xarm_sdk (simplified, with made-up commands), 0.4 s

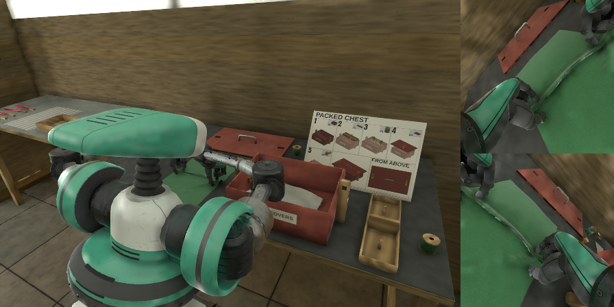R 578 153 815, -1 -1 -100, 99 14 -1, 17, tips 16 28 123, 15 76 125, 6 43 72, -10 40 64, -21 39 58. L 589 356 815, -1 1 -100, -97 22 1, 13, tips 15 -28 124, 15 -69 125, 6 -43 74, -10 -40 65, -21 -39 59. Base. Camera -276 -453 1499, 76 46 -47, 49 -87 -6
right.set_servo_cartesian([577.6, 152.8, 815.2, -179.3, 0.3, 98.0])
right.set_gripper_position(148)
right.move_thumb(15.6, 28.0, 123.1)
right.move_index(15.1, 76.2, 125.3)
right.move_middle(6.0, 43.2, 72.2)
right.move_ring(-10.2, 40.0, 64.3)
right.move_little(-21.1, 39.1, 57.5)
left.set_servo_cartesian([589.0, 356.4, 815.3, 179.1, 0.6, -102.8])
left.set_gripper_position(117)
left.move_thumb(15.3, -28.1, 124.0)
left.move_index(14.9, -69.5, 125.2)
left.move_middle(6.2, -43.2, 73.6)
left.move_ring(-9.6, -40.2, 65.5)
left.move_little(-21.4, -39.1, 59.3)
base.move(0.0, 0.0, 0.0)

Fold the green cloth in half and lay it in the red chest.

right.set_servo_cartesian([567.3, 155.1, 813.6, -179.0, 0.3, 98.0])
right.set_gripper_position(0)
right.move_thumb(15.9, 40.4, 120.7)
right.move_index(16.4, 60.4, 122.5)
right.move_middle(6.0, 43.2, 67.4)
right.move_ring(-10.1, 39.9, 60.1)
right.move_little(-20.9, 39.6, 54.0)
left.set_servo_cartesian([579.1, 355.8, 813.9, 178.8, 0.6, -102.9])
left.set_gripper_position(74)
left.move_thumb(15.3, -32.8, 123.1)
left.move_index(15.7, -62.6, 124.2)
left.move_middle(6.3, -43.6, 72.6)
left.move_ring(-10.1, -40.2, 64.6)
left.move_little(-21.1, -39.1, 58.9)
base.move(0.0, 0.2, 0.0)
